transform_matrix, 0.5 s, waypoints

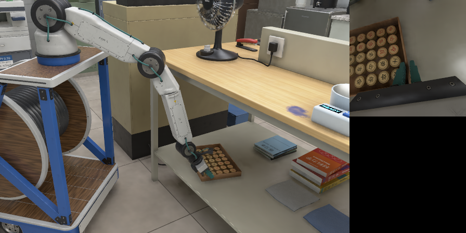R 896 132 258, 55 28 -79, 45 -89 0, 13. Camera 986 -1183 1185, -19 89 -42, 98 22 2
matrix: 0.703 0.452 0.549 0.896 0.355 -0.892 0.281 0.132 0.617 -0.003 -0.787 0.258; gripper: 0.013

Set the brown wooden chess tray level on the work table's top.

matrix: 0.702 0.453 0.550 0.923 0.356 -0.892 0.281 0.145 0.617 -0.001 -0.787 0.240
